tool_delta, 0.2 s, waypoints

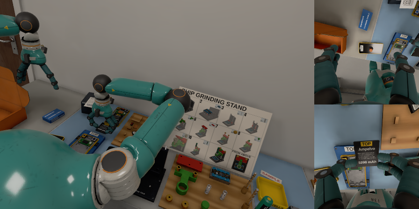R -153 617 697, 0 100 1, 95 0 -31, 43, tips 0 -29 130, 12 31 131, -12 31 131. L -424 445 742, 0 100 0, 99 0 -14, 126, tips 0 75 145, 12 -74 147, -12 -74 147. Base. Camera 687, 8 54 84, 99 -16 0

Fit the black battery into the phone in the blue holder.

R404461519500498499485t500506498i500495499m500495499
